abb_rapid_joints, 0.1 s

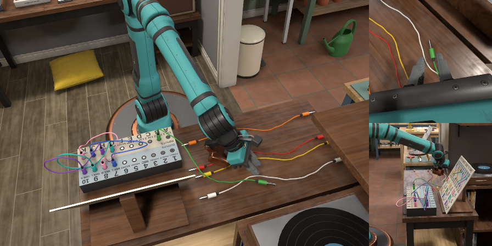R joints -32 1 112 35 46 115, 581 432 885, 13 57 -81, 97 -23 0, 26. Camera 1148 280 1726, -67 -7 -74, -5 100 -6
MoveAbsJ [-31.8,0.5,111.7,35.0,46.4,115.2], vmax, fine, tool0;
g_MoveTo 25.5;

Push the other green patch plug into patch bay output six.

MoveAbsJ [-32.4,2.0,112.4,36.1,44.7,113.7], vmax, fine, tool0;
g_MoveTo 17.5;
